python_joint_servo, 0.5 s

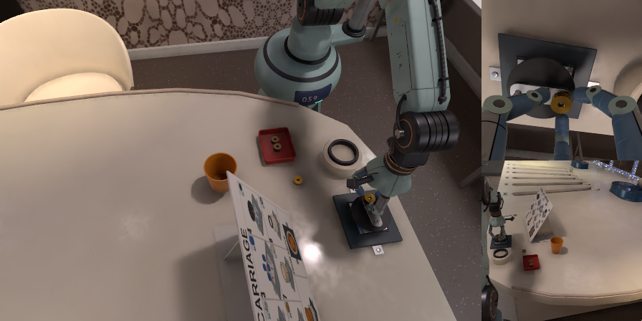R joints 10 34 80 1 59 -162, 565 -101 67, 1 0 -100, -88 48 0, 32, tips 0 -24 147, 21 12 147, -21 12 147. Torso joints 302. Base. Camera 778 -492 723, -51 16 -84, 29 96 1
arm.servo_j([0.177, 0.602, 1.398, 0.024, 1.034, -2.826])
arm.gripper.move(0.032)
arm.move_thumb(0.000, -0.024, 0.147)
arm.move_index(0.021, 0.012, 0.147)
arm.move_middle(-0.021, 0.012, 0.147)
torso.move(0.302)
base.move(0.000, 0.000, 0.000)

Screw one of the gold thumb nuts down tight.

arm.servo_j([0.177, 0.602, 1.397, 0.024, 1.035, -2.823])
arm.gripper.move(0.006)
arm.move_thumb(0.000, -0.019, 0.146)
arm.move_index(0.013, 0.007, 0.147)
arm.move_middle(-0.013, 0.008, 0.147)
